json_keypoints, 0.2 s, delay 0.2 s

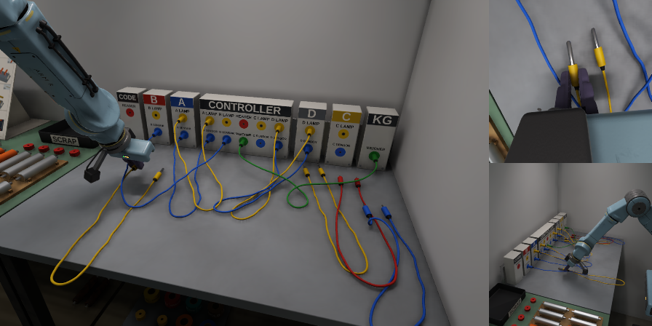R 635 136 869, 50 -1 -86, -3 -100 0, 11. Base. Camera 38 -300 1238, 86 21 -47, 25 -97 1
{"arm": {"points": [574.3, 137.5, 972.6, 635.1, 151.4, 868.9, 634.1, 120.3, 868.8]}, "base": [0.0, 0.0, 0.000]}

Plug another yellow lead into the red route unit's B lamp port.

{"arm": {"points": [638.7, 155.3, 1009.8, 699.0, 168.0, 906.3, 698.7, 147.7, 905.7]}, "base": [0.0, -0.2, 0.000]}
